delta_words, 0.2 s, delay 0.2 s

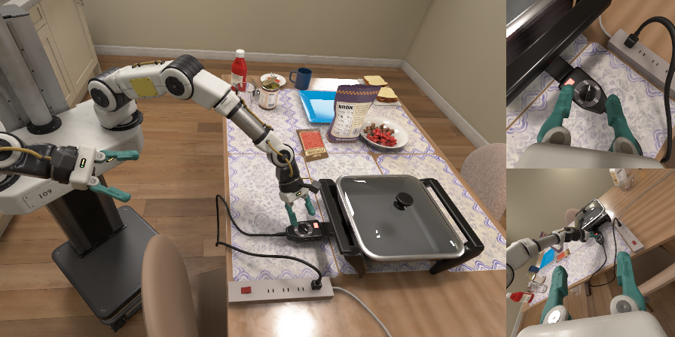R -206 427 383, 93 34 14, 0 37 -93, 72. L 201 668 483, 43 78 -46, -83 13 -54, 47. Camera 773, 6 71 70, 100 -9 0

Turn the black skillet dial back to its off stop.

R right 0 tipaway 0 L right 7 down 26 near 7 tipnear 1 ccw 1 close 28
